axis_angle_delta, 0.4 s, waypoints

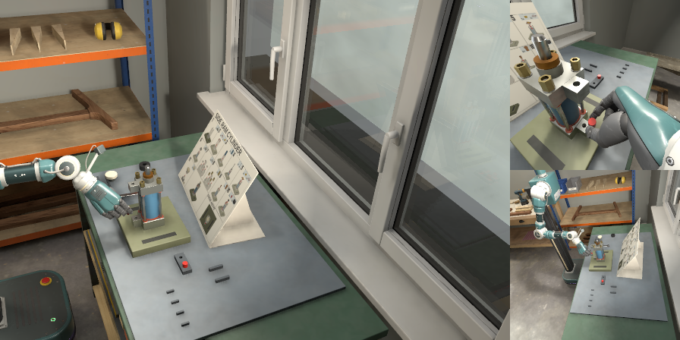R 413 -355 895, 55 16 -82, 27 -96 0, 5, tips 15 31 124, 16 58 126, 7 45 66, -10 42 59, -21 40 54. Base. Camera 176 -1648 1920, 39 74 -56, 90 -43 6

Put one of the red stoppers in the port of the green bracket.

position: 2.3 0.1 -1.8; rotation: 0.77 0.43 0.47 1.1; gripper: 0.0; thumb: 0.1 0.6 -0.1; index: 0.1 -0.7 -0.2; middle: 0.0 0.0 0.0; ring: 0.0 0.0 -0.2; little: 0.0 0.0 0.0
base: 0.0 -0.1 0.0
